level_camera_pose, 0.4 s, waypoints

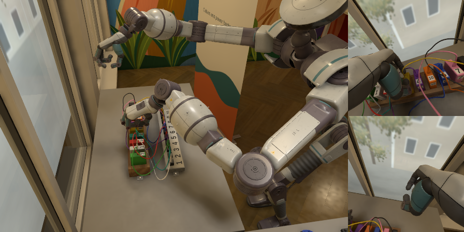R -300 582 1104, -7 93 -36, -100 -6 2, 7, tips 24 39 133, 26 78 135, 9 54 93. L -168 769 908, -13 98 16, 95 8 30, 9, tips 25 -37 133, 26 -79 135, 9 -54 93. Base. Camera 880, 0 61 79, 100 0 0
R425645526493593464400494502007t500500500i500500500m500500500 L458692477487598516595508530009t500500500i500500500m500500500 B500500500

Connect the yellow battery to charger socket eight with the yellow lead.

R425646526494593463400494501007i500501500 L458690477485593534595504531008t500499500i500499500m500499500
